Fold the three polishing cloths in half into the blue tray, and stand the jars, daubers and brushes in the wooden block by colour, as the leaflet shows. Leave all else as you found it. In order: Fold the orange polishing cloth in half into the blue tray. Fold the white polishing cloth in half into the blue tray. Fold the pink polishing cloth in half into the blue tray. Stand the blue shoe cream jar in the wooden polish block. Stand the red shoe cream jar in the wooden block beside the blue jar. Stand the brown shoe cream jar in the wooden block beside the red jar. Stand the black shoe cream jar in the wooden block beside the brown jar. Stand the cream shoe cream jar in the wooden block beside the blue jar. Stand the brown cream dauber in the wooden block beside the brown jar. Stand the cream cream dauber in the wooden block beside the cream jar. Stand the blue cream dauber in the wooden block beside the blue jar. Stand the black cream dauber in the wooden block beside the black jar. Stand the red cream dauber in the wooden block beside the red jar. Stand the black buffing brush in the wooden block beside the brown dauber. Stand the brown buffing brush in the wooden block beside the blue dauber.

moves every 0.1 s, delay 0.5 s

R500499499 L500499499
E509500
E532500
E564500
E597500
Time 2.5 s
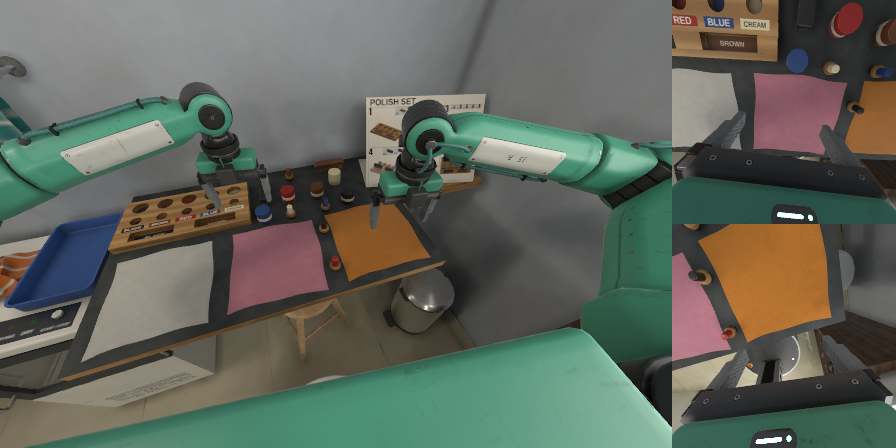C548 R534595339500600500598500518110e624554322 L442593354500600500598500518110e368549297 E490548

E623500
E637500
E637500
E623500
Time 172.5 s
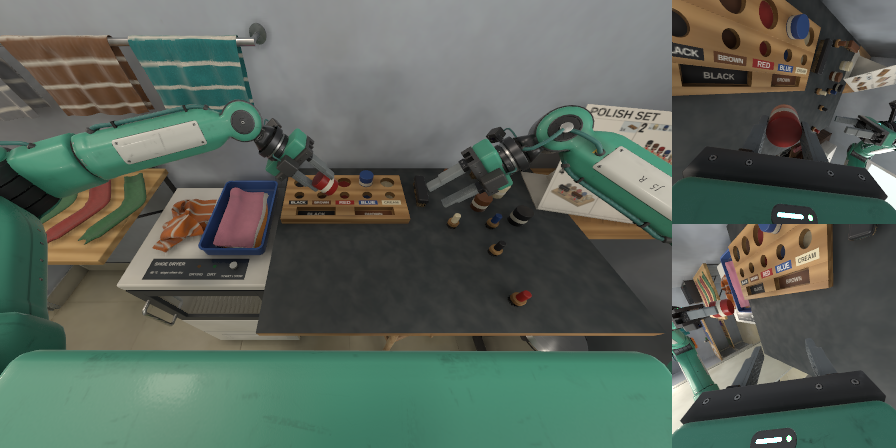C552 R557590342432573500573568499062e652572273 L492593357568574500574432500046e372556314 E500552

R535510518500500485500 L511510519500500515500
R533511517500500486500 L510510519501500513500
R530510516500500487500 L509510518501500511500
R527510516501500489500 L507510517500500510500
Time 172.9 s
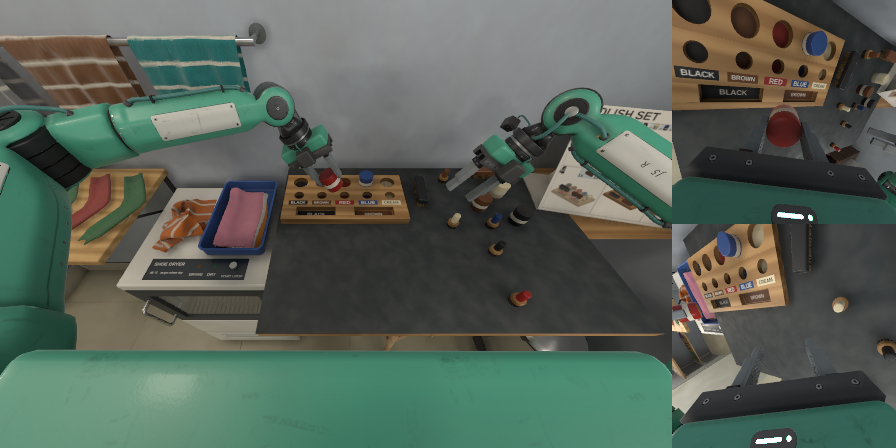C552 R573594349452588500588548500062e651569275 L496597365547588500588453500046e386548323 E500552

R524510514501500491500 L505510517500500509500
R521511512500500492500 L503510517501500507500
R519512512500500493500 L503511517501500506500
R518513512501500494500 L502512518500500505500e526505504
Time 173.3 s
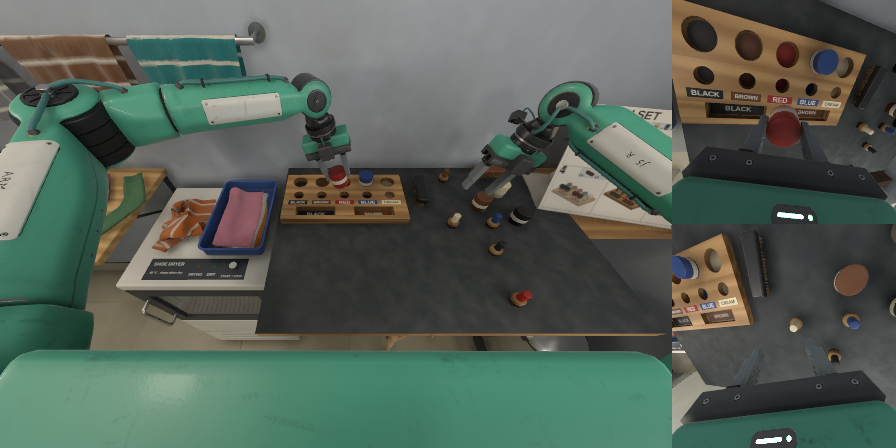C552 R589599357473596500596527500062e649569279 L501602374526597500597474500046e404543330 E500552

R517515512501500495500 L502513518500500505500
R516516511500500495503 L501512518501500504500
R515515510500500496500 L501512516501500504500
R513513509500500496500 L500511515501500503500
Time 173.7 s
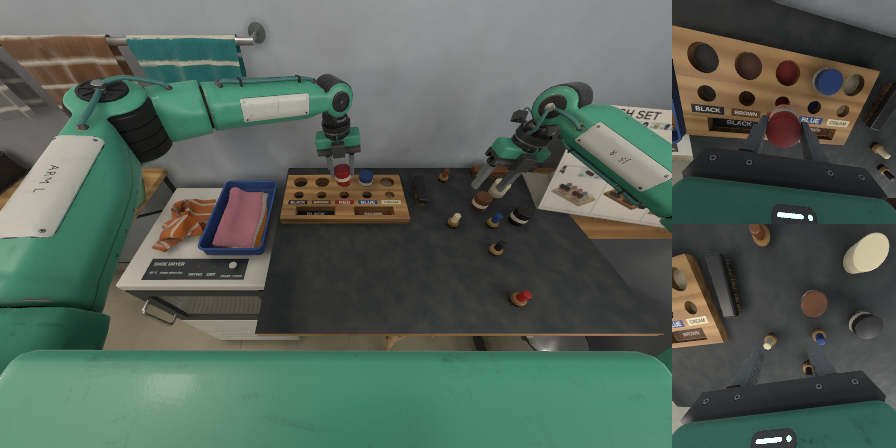C552 R600604364487599500599513500062e647569282 L504607382512599500599488500046e417543334 E500552

R510510507501500497500 L501508511500500503500
R506507504501500498500 L500505508500500502500
R503503501 L500502503
hold
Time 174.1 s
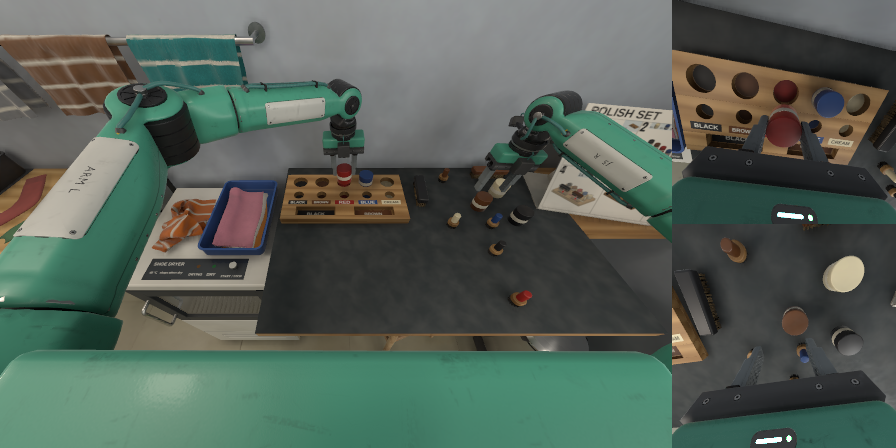C552 R608611370495600500600505500065e646570284 L505613390505600500600495500046e427546335 E500552

hold
R499498499
hold
hold
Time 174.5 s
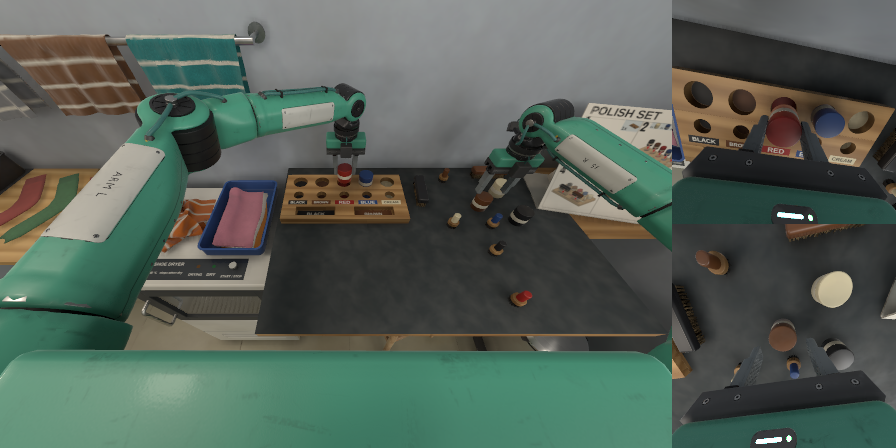C552 R613616373499600500600501500065e645572285 L506618396500600500600500500046e435549336 E500552

R498498500 L498499499
hold
hold
hold
L499499499
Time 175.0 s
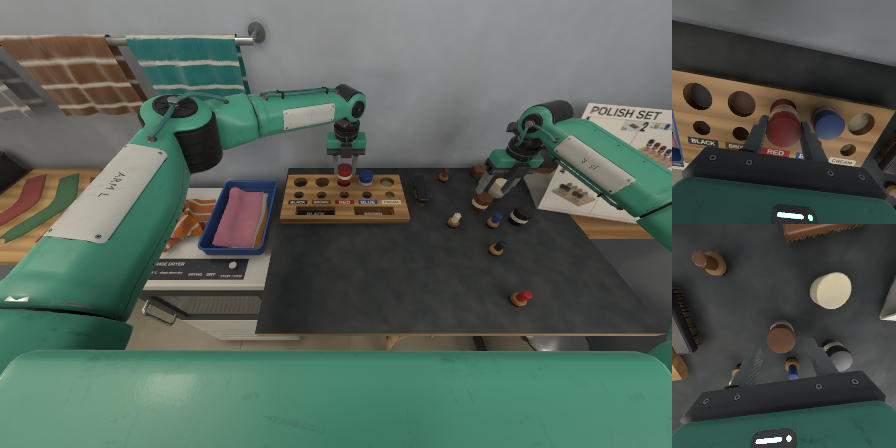C552 R614616373500600500600500500065e645572285 L506618396500600500600500500046e435549336 E500552

L499501499
L498503499
L498504499
L498503499
L499503499
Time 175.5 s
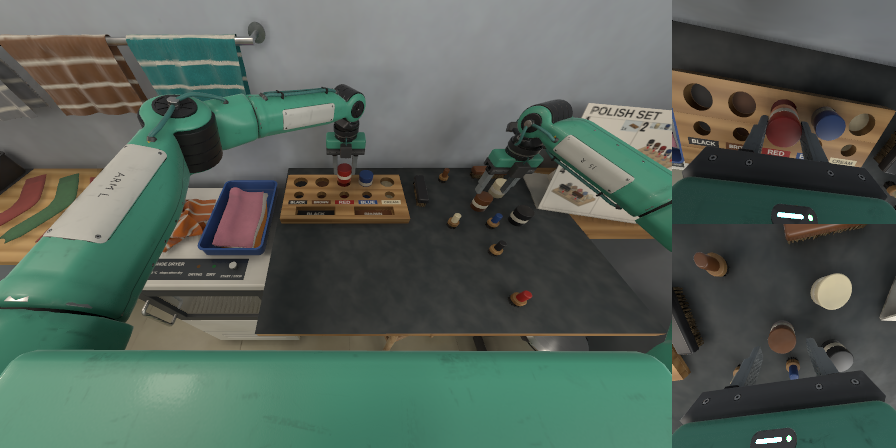C552 R613616374500600500600500500065e645572286 L506618397500600500600500500046e435549336 E500552

L499503500
L499503500
R499498499 L499502499
L498502499
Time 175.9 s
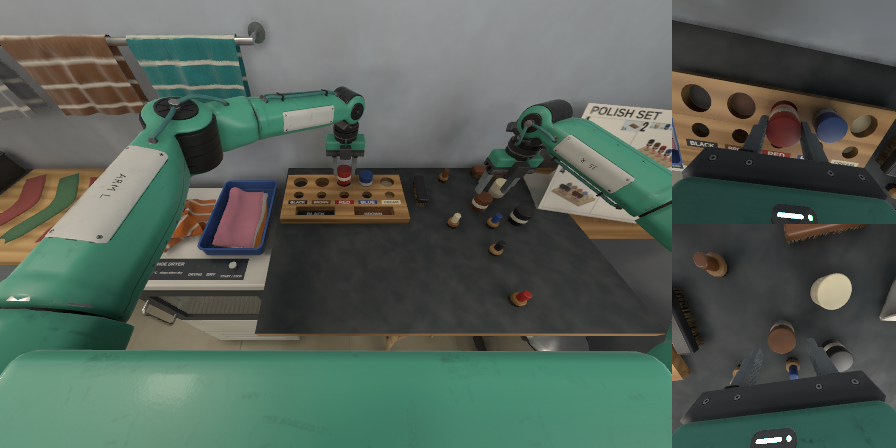C552 R613616374500600500600500500065e645572286 L506619397500600500600500500046e435550336 E500552

hold
hold
hold
L499500498
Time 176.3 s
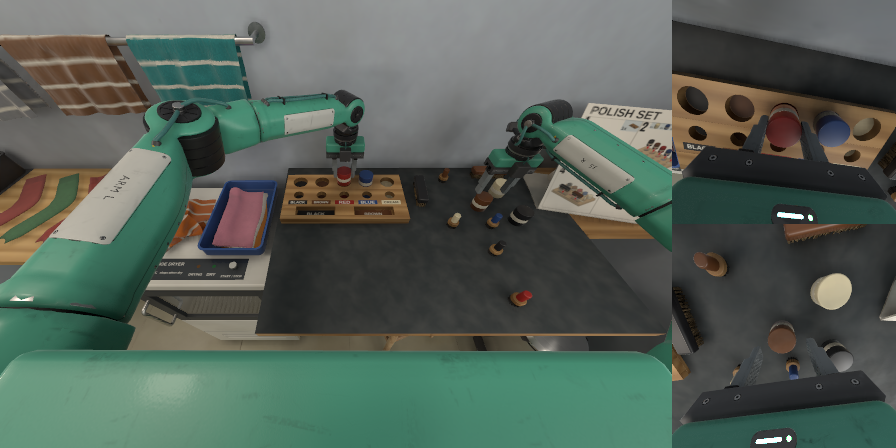C552 R613616374500600500600500500065e645572286 L506622397500600500600500500046e435552336 E500552

L499501498
L499503498
L499503499
L499503499
L499503499
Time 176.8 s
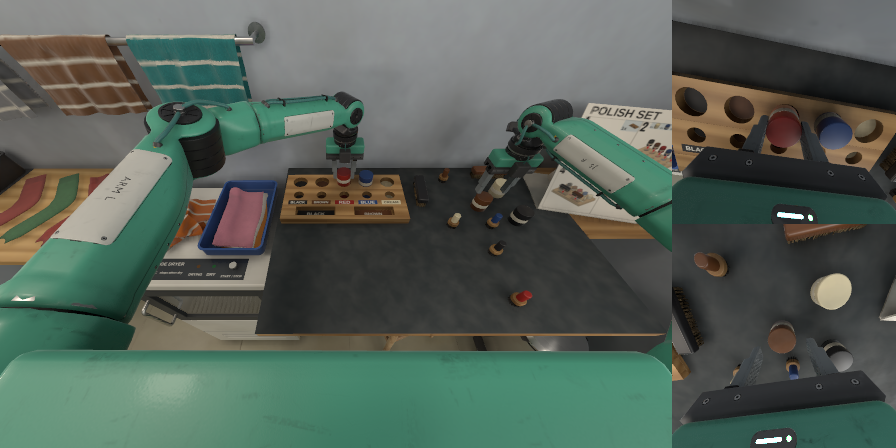C552 R613616374500600500600500500065e645572286 L505623397500600500600500500046e435552336 E500552

L499502498
L499501498
L499500499
hold
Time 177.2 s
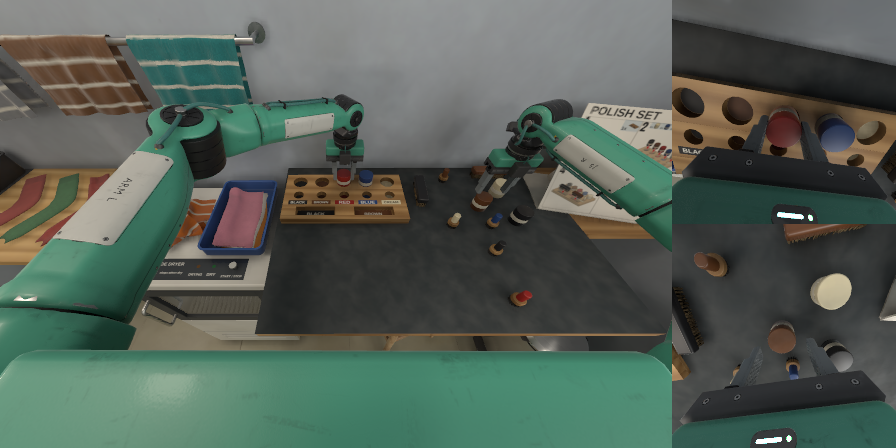C552 R613616374500600500600500500065e645572286 L505624397500600500600500500046e435553336 E500552

hold
L499500499500500500512
hold
hold
hold
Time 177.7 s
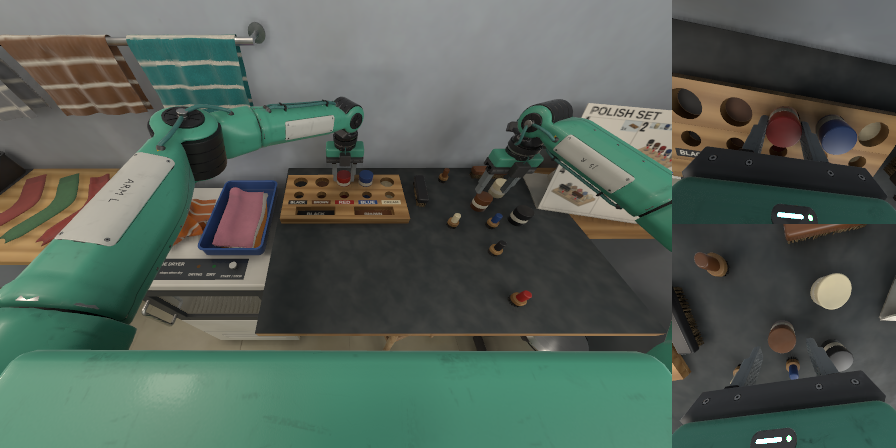C552 R613616374500600500600500500065e645572286 L505625397500600500600500500046e435554336 E500552

hold
hold
L499494499e505496500
L499489499
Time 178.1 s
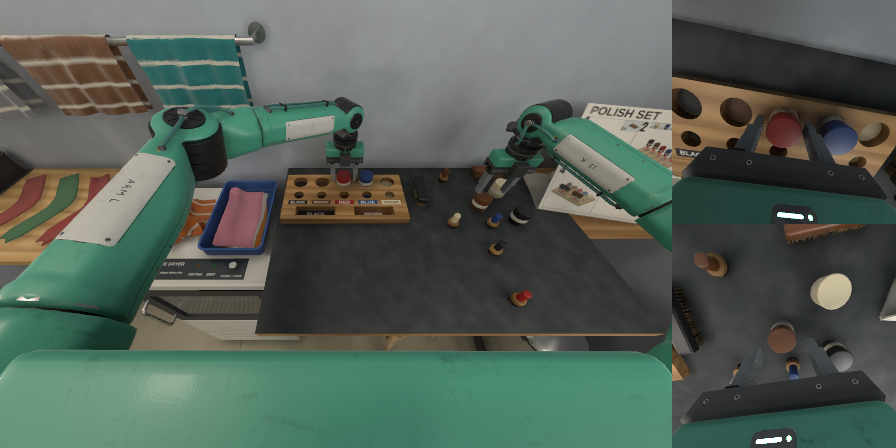C552 R613616374500600500600500500065e645572286 L505626397500600500600500500058e435554336 E500552

L499485498
L498483498
L498482499
L498483498
L494485494
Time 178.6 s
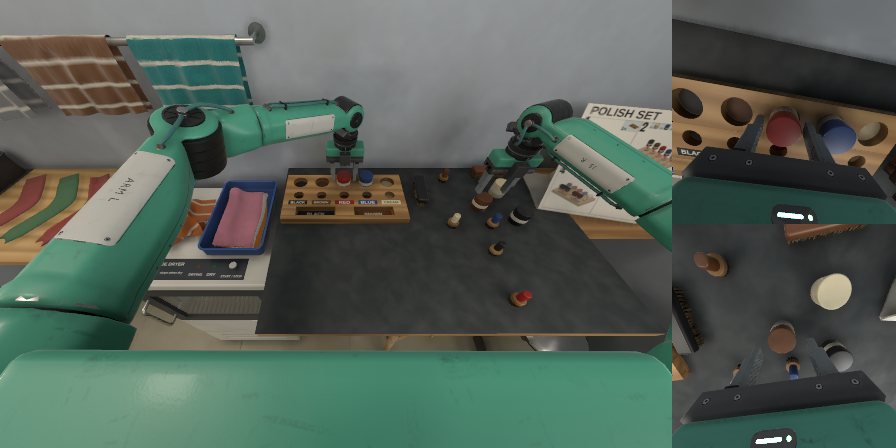C552 R613616374500600500600500500065e645572286 L505624397500600500600500500058e436553336 E500552

L488486490
L479486484e475489498
L472486479e467486496
L465487474e459487493
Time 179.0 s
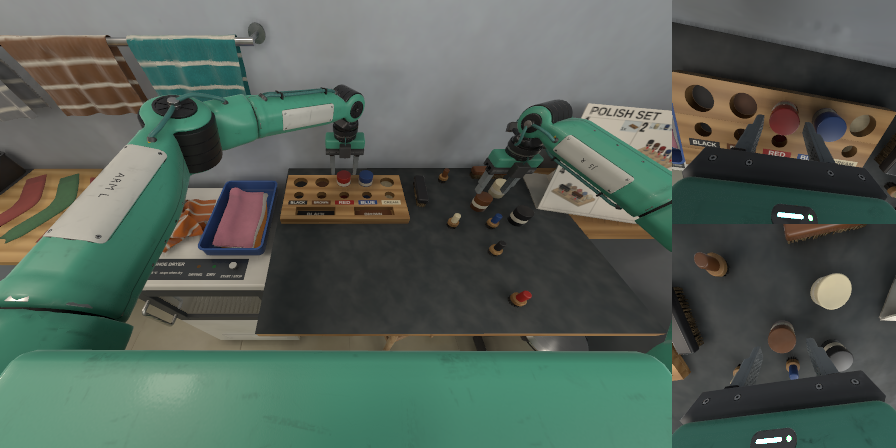C552 R613616374500600500600500500065e645572286 L505618397500600500600500500058e435550336 E500552

Re499497503 L461487470e454488490
L458487469
L457489469
L458490470
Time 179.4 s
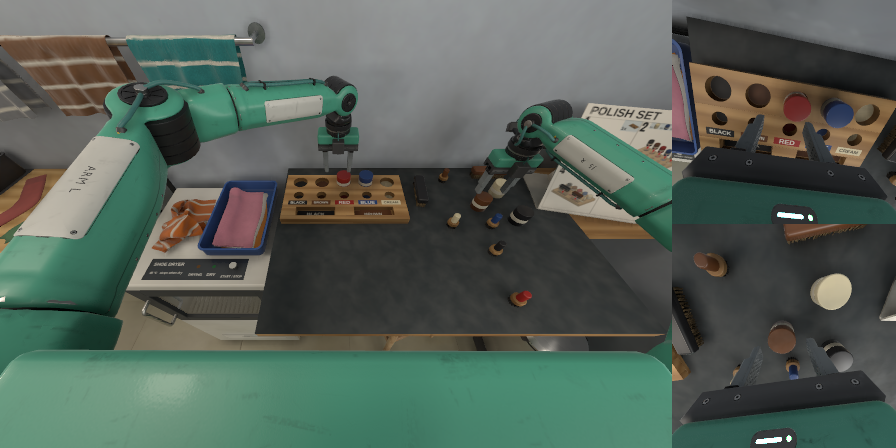C552 R613616374499600500600501500065e645572286 L500612393500600500600500500058e427545335 E500552

L460492472e461495482
L462493475e464495481
L464494478e468496481
L462495479
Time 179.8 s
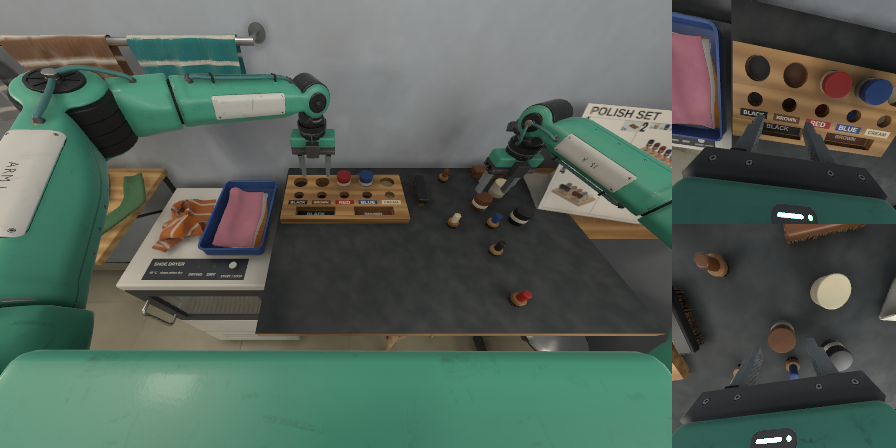C552 R613616374500600500600500500065e645571286 L482606380500600501600500500058e406539331 E500552

L461494479
L459494478
L459495478
L458495478e468502470
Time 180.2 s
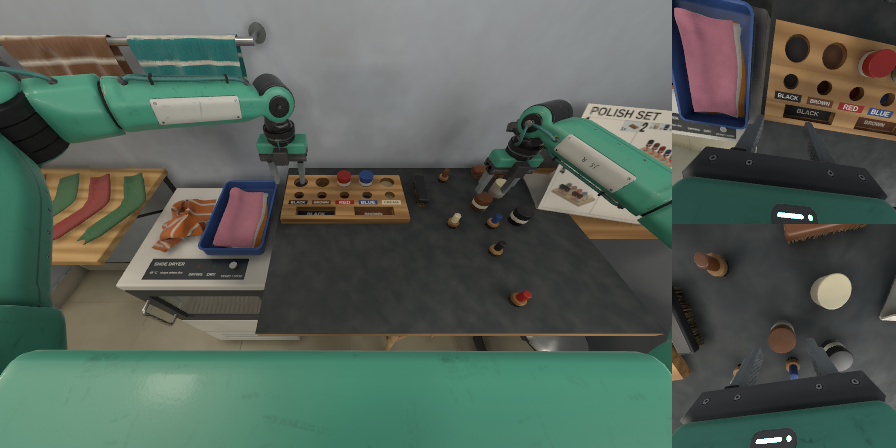C552 R614616374499600500600501500065e645571286 L465603369500600501600500500058e387536322 E500552

L459496479e471500469
L459496479
L460496480
L462496481
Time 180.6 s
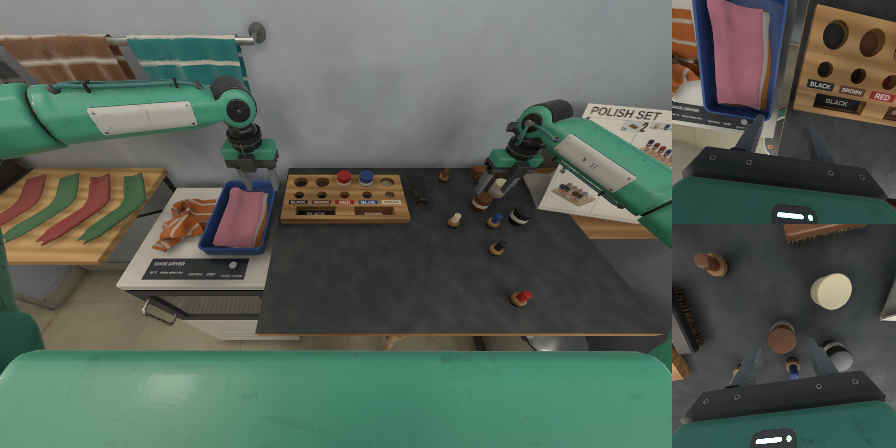C552 R614616374499600500600501500065e645571286 L448601360500600501600500500058e371536311 E500552

L464496481
L466497483
L468497485
L472497486
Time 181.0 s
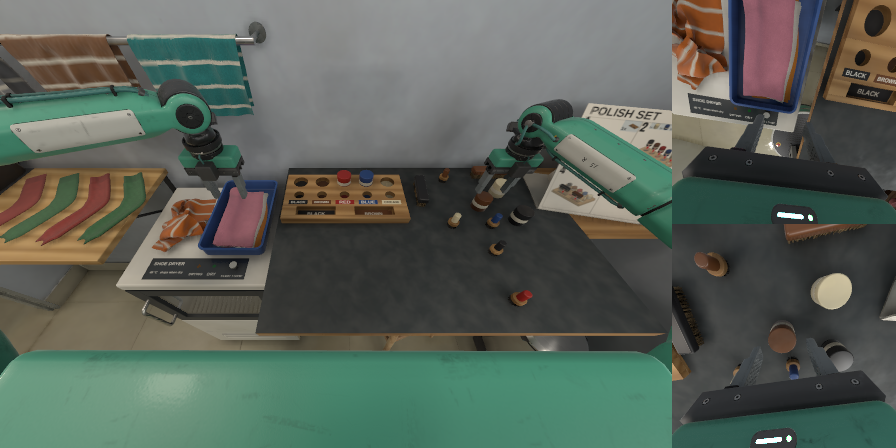C552 R614616374500600500600500500065e645571286 L430599351500600501600500500058e357536296 E500552

L476498487
L480498489e494502484
L485498492
L492498495
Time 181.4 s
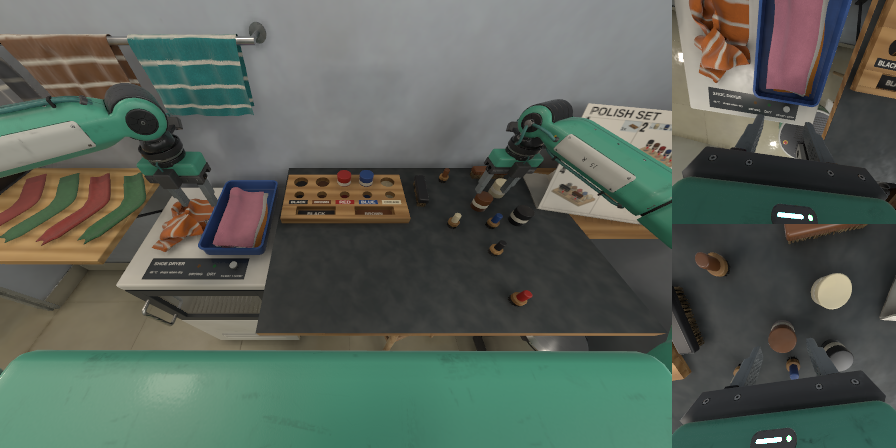C552 R614616374500600500600500500065e646571286 L417598345500600501600500500058e347540281 E500552

L498499498
hold
hold
hold
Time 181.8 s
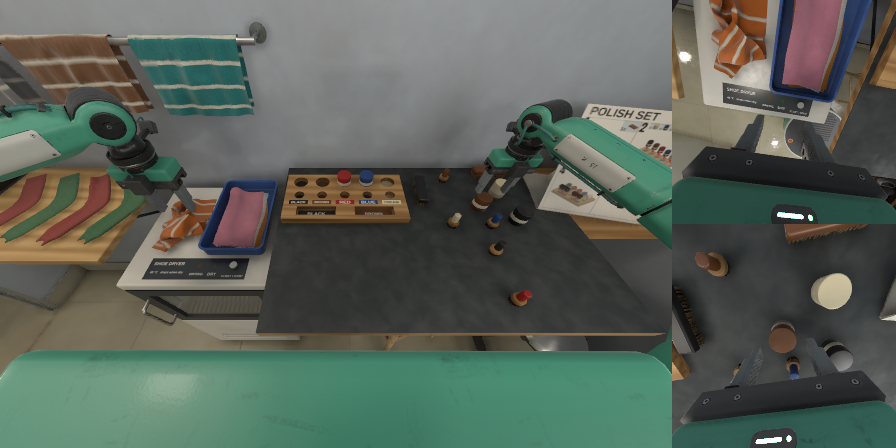C552 R614616374500600500600500500065e646571286 L405598339500600501600500500058e342543271 E500552

hold
R500502499
R499506499
R499509499
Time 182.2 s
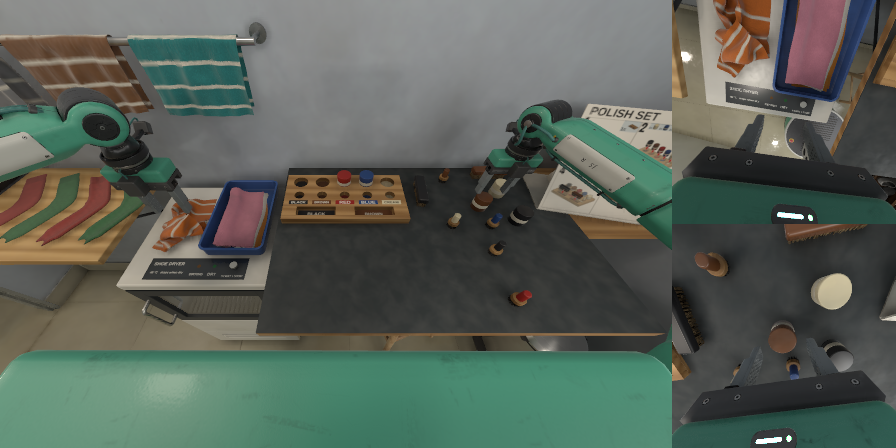C552 R614616374500600500600500500065e645571286 L404597339500600500600500500058e341544269 E500552

R499511499500500500497
R500511499
R499511499
R499511499
R499511499
R500508499
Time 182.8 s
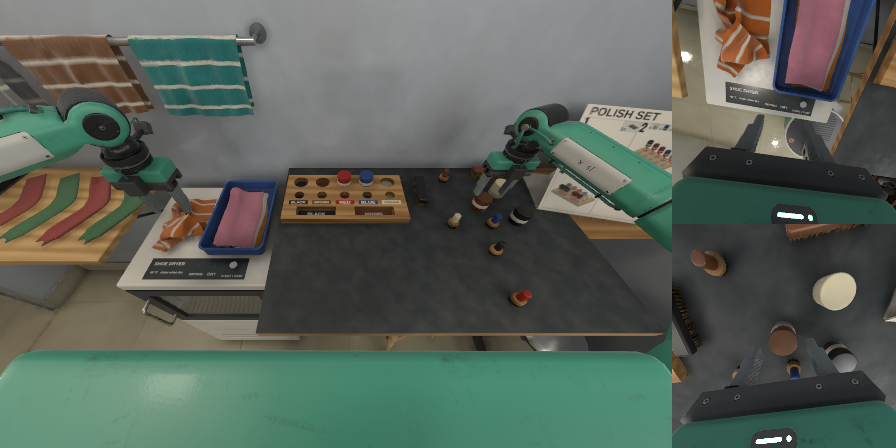C552 R613619374500600500600500500065e645572286 L404597339500600500600500500058e341544269 E500552

R500505500
R500503499
hold
R500499499
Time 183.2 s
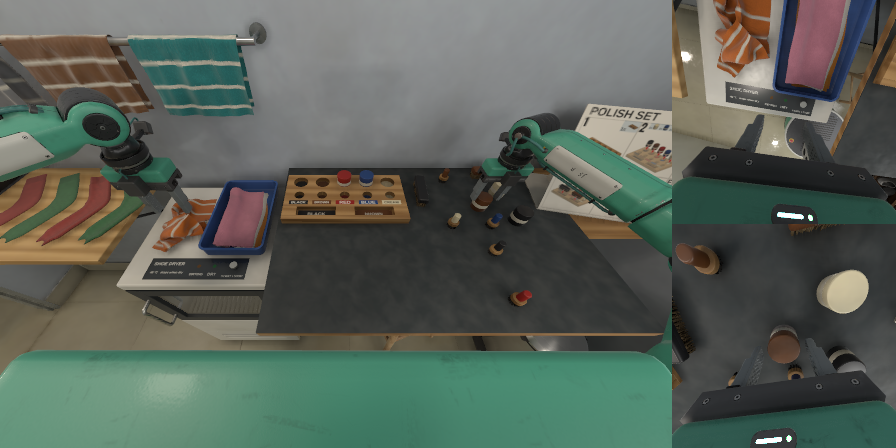C552 R613624374500600500600500500062e645573286 L404597339500600500600500500058e341544269 E500552

hold
R500499499500500500494
hold
hold
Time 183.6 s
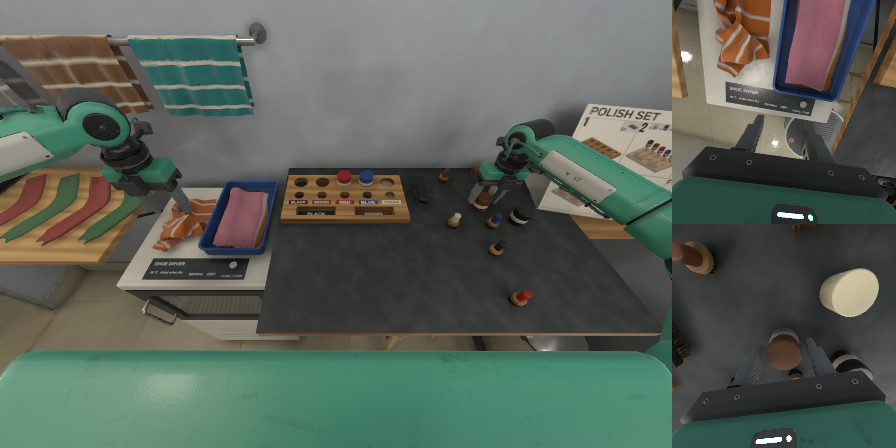C552 R613627374500600500600500500062e645574286 L404597339500600500600500500058e341544269 E500552

R500499499500500500494
hold
R499499499500500500494
hold
R500499499500500500494
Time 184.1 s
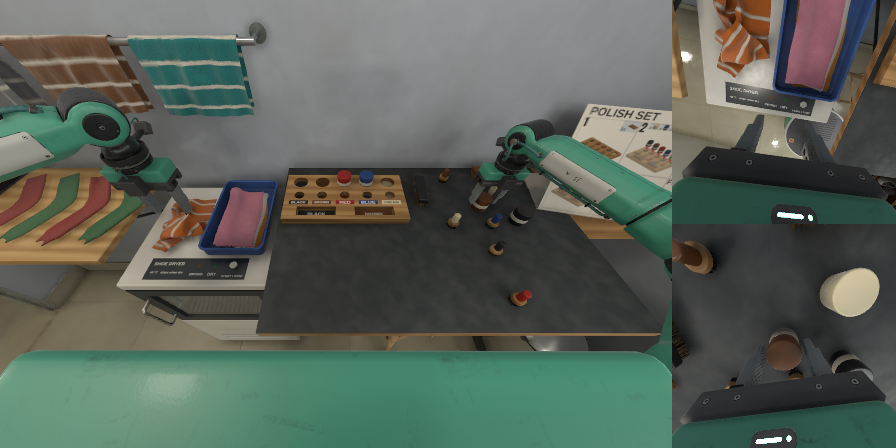C552 R613627374500600500600500500056e645574286 L404597339500600500600500500058e341544269 E500552

R500499499
hold
hold
hold
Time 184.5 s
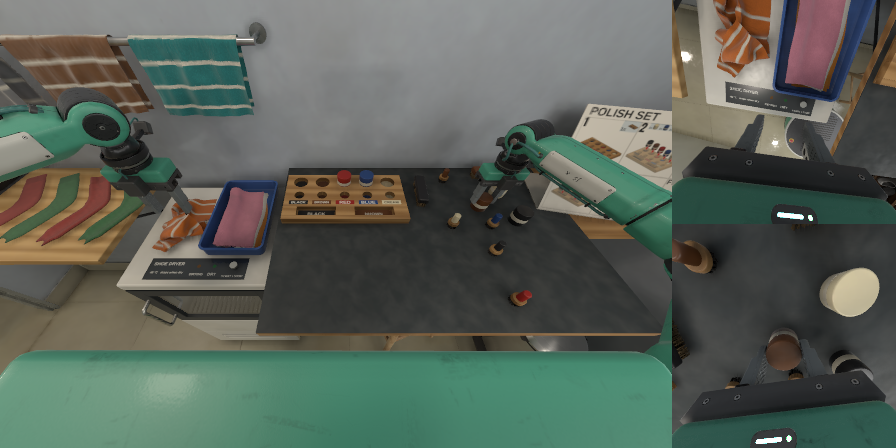C552 R613627374500600500600500500046e645574286 L404597339500600500600500500058e341544269 E500552

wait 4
R500493499
R499487499
R499482499
R498479499
R497479499
R494481500
R485482502
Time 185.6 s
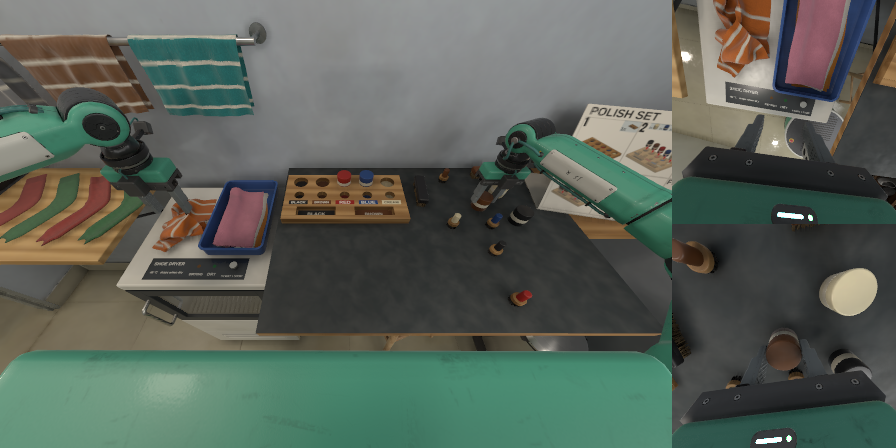C552 R613626374500600500600500500046e645574286 L404597339500600500600500500058e341544269 E500552

R473483505
R462484508
R455486509 L499500499
R454490509
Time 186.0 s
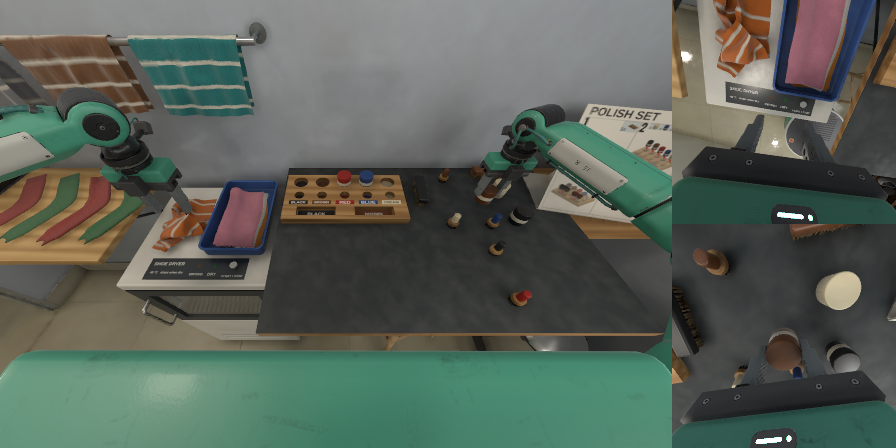C552 R612618374500600500600500500046e645572287 L404597339500600500600500500058e341544269 E500552

R456493508
R458495506
R459497504
R459497504
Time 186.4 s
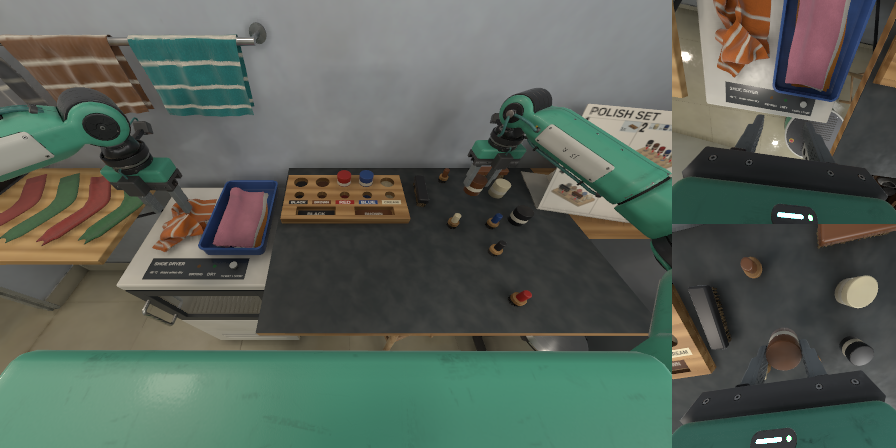C552 R599611377500600500600500500046e641571293 L404597339500600500600500500058e341544269 E500552

R460497504
R460497504
R459498504
R458498504
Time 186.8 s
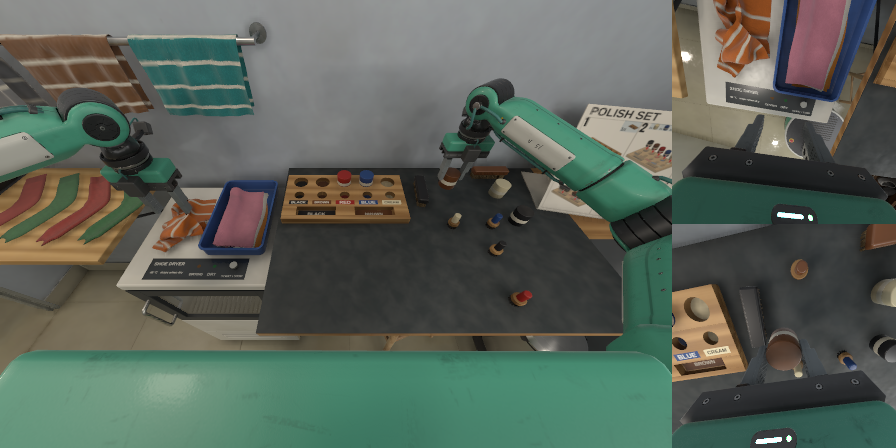C552 R580608380500600500600500500046e632572303 L404598338500600500600500500058e341544268 E500552

R459498504501500500500
R459498504
R459498504e471495518
R459498504e471488518
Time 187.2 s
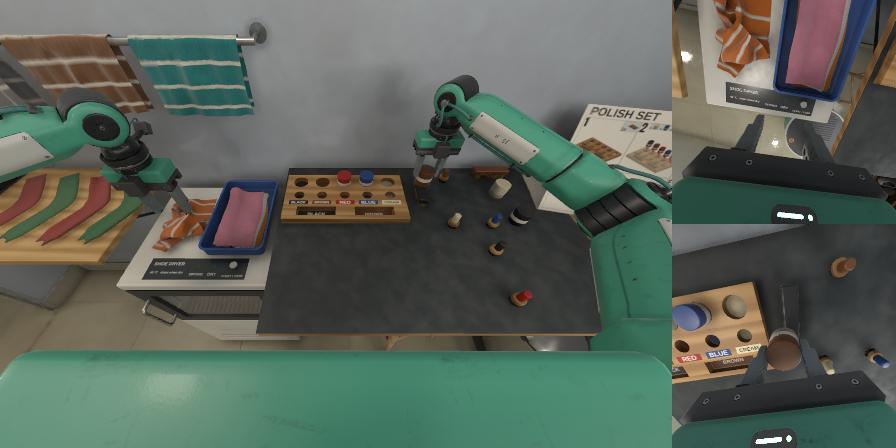C552 R562608383500600500600500500046e623572312 L404598338500600500600500500058e341544268 E500552

R460498505e469490517
R460498505
R459499505
R457499507
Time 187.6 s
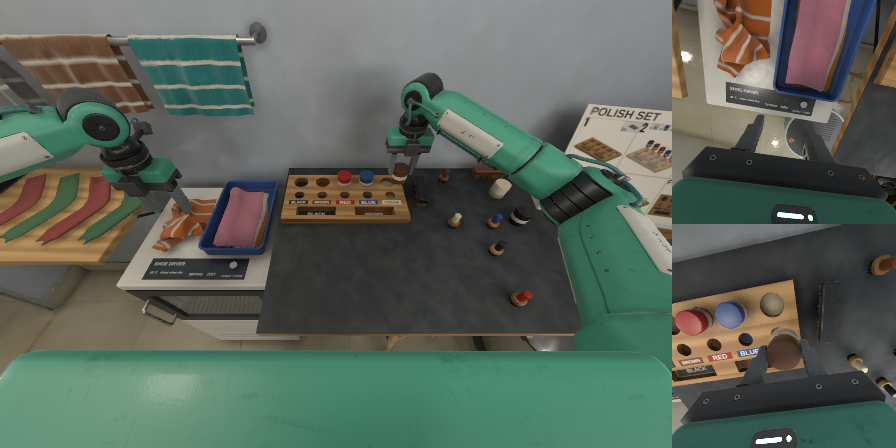C552 R544608385500600500600500500046e611573321 L404598338500600500600500500058e341544268 E500552

R455500509
R454501509
R453501510
R458502510
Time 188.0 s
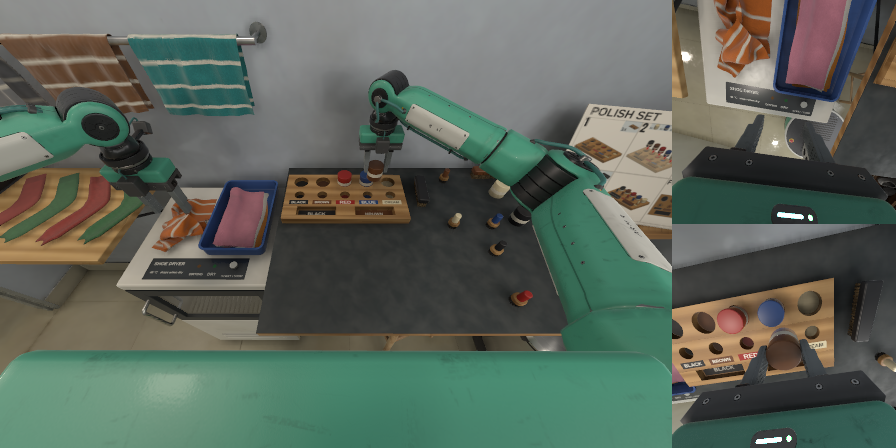C552 R526607388500600500600500500046e598569328 L404598338500600500600500500058e342544268 E500552

R464503508
R474504506
R483506505
R489511503
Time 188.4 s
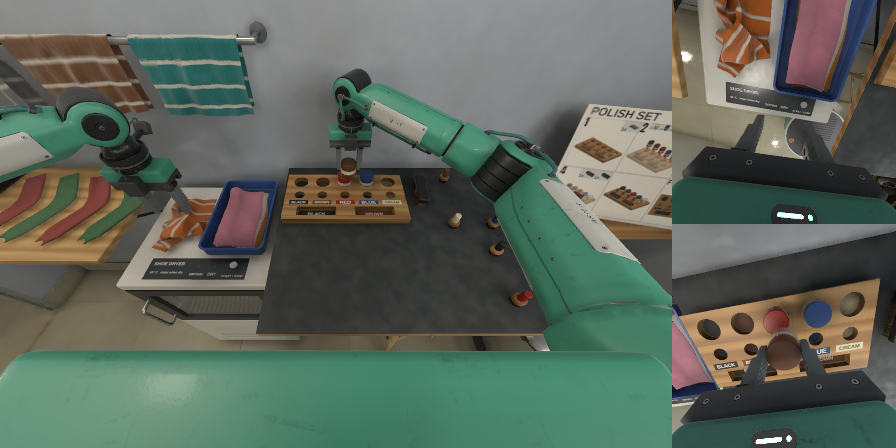C552 R505608392500600500600500500046e580567333 L404598338500600500600500500058e342544268 E500552

R493516502
R495516501
R497513501
R499507500
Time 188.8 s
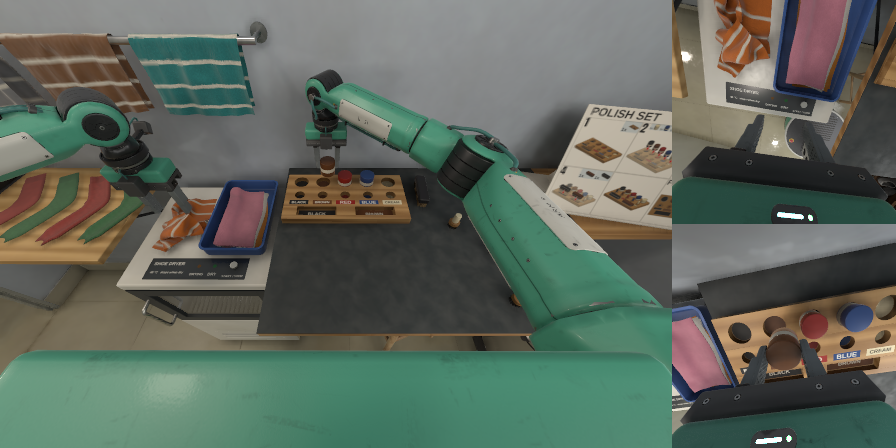C552 R491610396500600500600500500046e563566335 L404598338500600500600500500058e342544268 E500552

hold
hold
hold
hold
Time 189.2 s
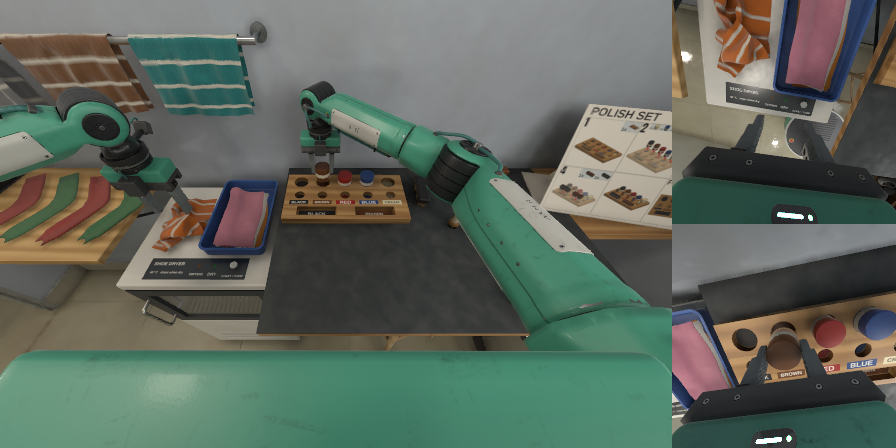C552 R487616397500600500600500500046e557568335 L404598338500600500600500500058e342544268 E500552

hold
R502498499
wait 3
R501501498
R501502498
R502503499
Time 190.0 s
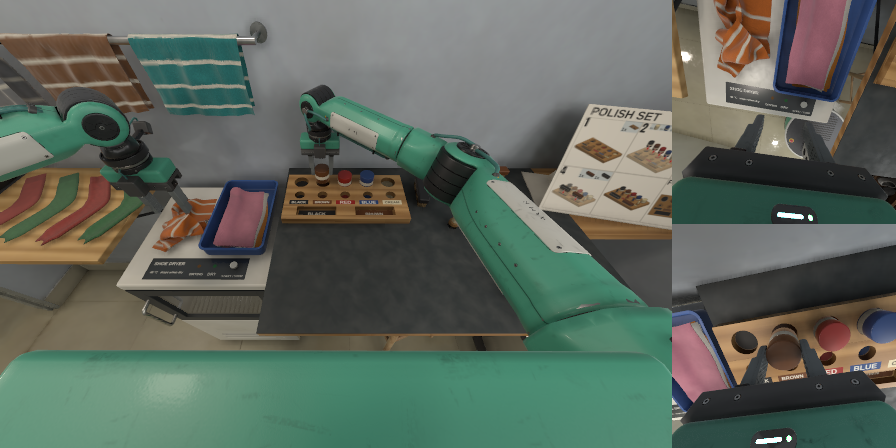C552 R487618397500600500600500500046e557569335 L404598338500600500600500500058e342544268 E500552

R502504499
R502505499
R502504499
R501502498
R501501498
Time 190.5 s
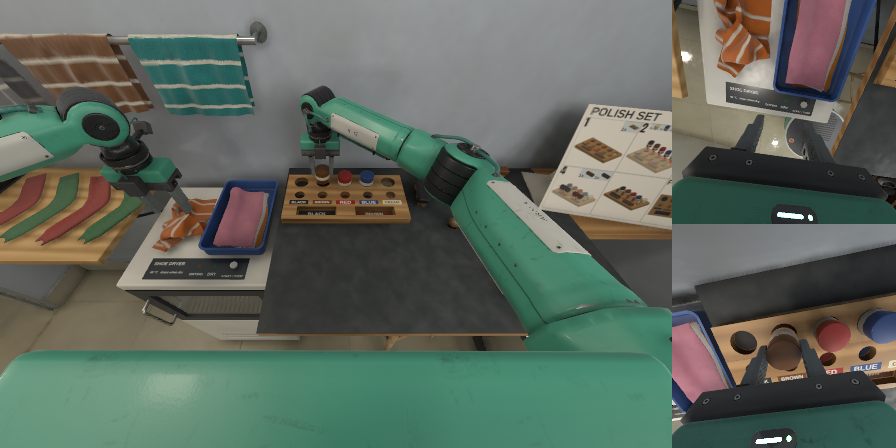C552 R487619397500600500600500500046e557569335 L404598338500600500600500500058e342544268 E500552

hold
hold
R501502499
R501503499
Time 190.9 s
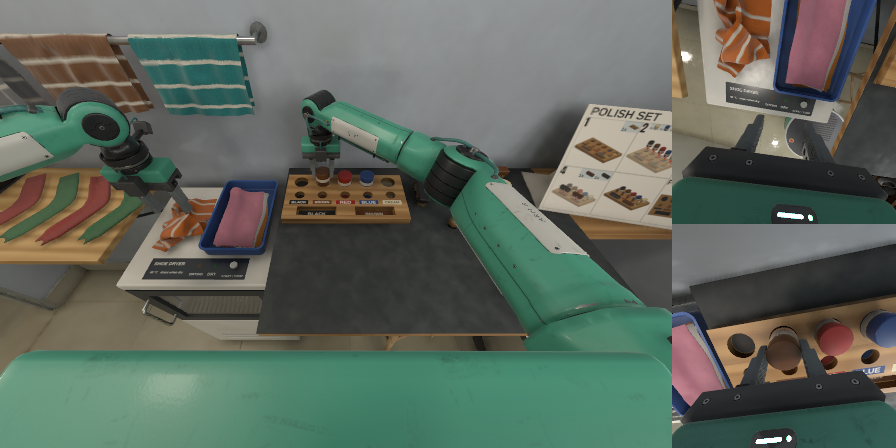C552 R487621397500600500600500500046e557571335 L404598338500600500600500500058e342544268 E500552

R501503498
R501502498
R501503499
R501503499
R501503498
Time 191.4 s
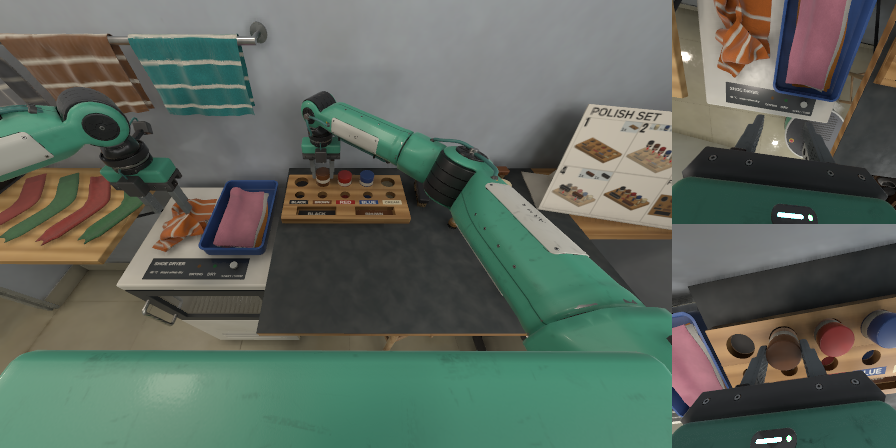C552 R488622397500600500600500500046e557571335 L404598338500600500600500500058e342544268 E500552

R501502498
hold
hold
R501501498500500500512
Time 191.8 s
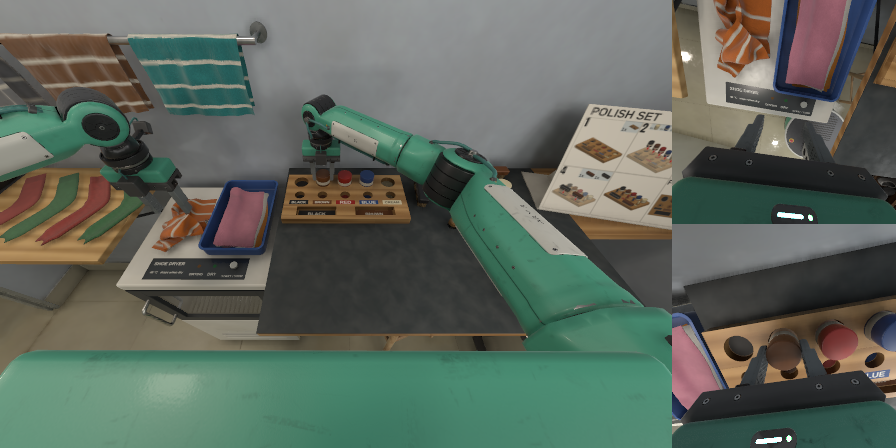C552 R488624397500600500600500500046e557572334 L404598338500600500600500500058e342544268 E500552

hold
hold
hold
hold
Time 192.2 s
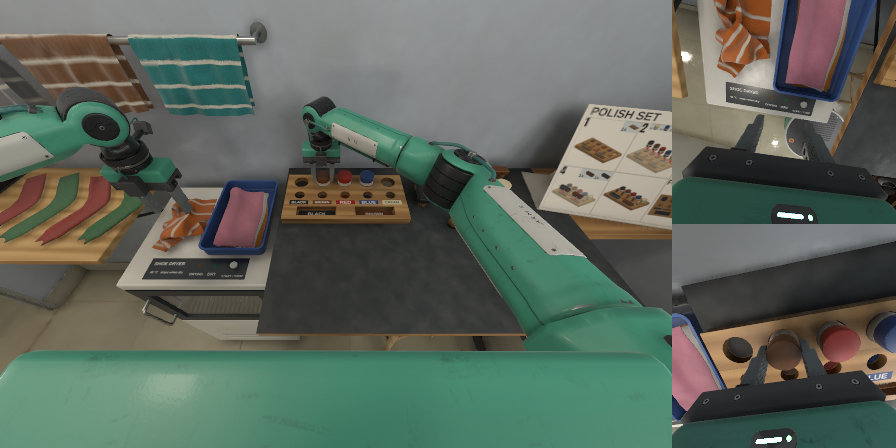C552 R487625397500600500600500500046e557572334 L404598338500600500600500500058e342544268 E500552

hold
R501492499
R501485499
R501481499
R502481499
R509482498
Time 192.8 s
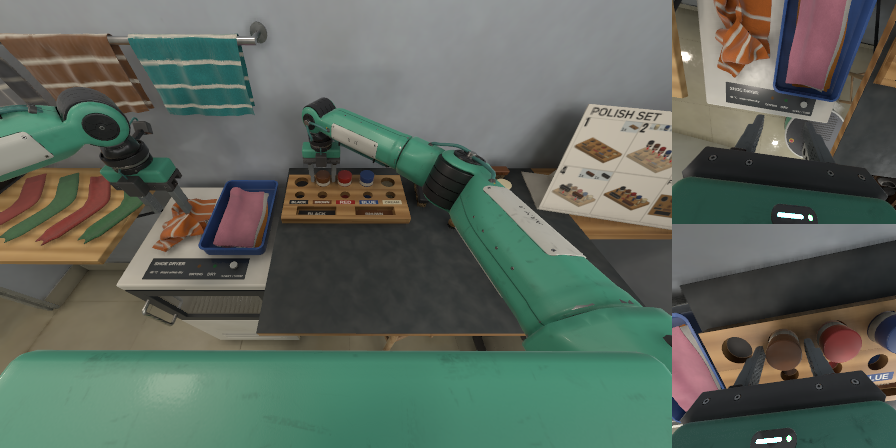C552 R487625397500600500600500500058e557573334 L404598338500600500600500500058e342544268 E500552

R518484495e515498501
R533486492e532502499
R546488489500500500503e544503497
R551490488
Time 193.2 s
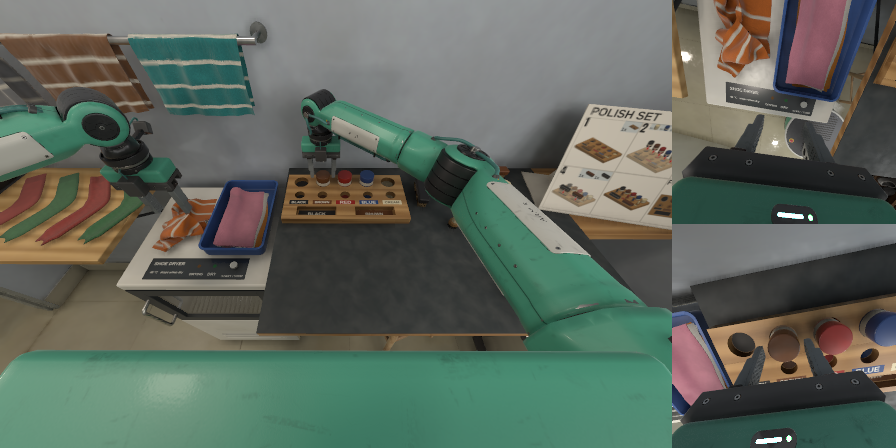C552 R488620397500600501600500500058e557570335 L404598338500600500600500500058e342544268 E500552

R550494487499500500500
R547497488 L500499499
R544498489
R544499489
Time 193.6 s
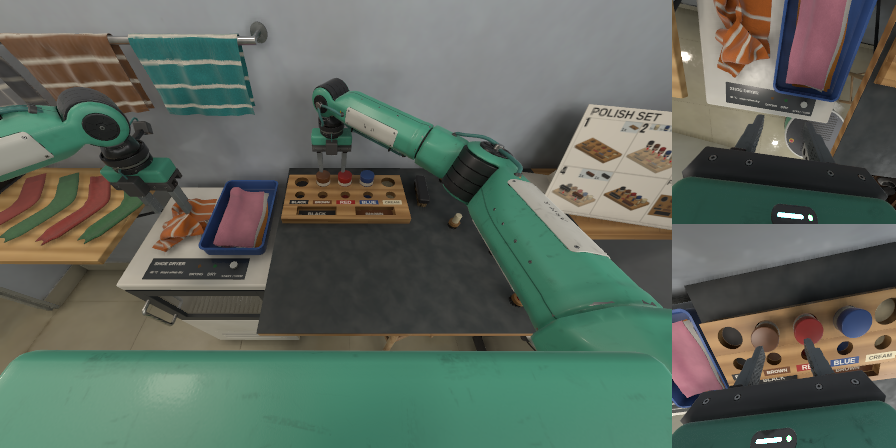C552 R495614396500600501600500500058e567569335 L404598338500600500600500500058e342544268 E500552

R546499488
R547499487
R547499487
R546500488
